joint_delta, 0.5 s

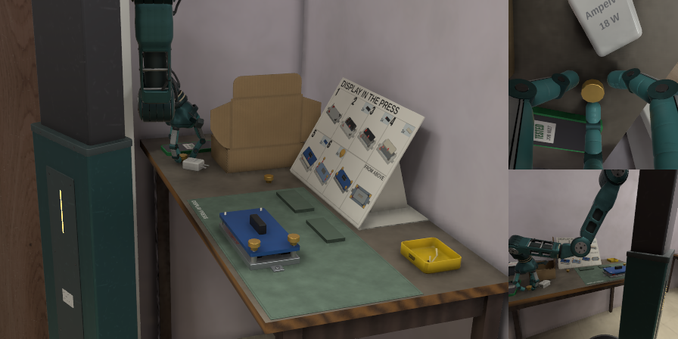R joints -54 18 80 -40 -96 -96, 377 285 16, 0 0 -100, -81 59 0, 37, tips 0 -27 153, 23 13 152, -23 13 152. Torso joints 723. Base. Camera -915 -1381 731, 65 68 -34, 73 -68 2

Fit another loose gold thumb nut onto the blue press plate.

R500500500500500500471t500511498i491494498m510494498
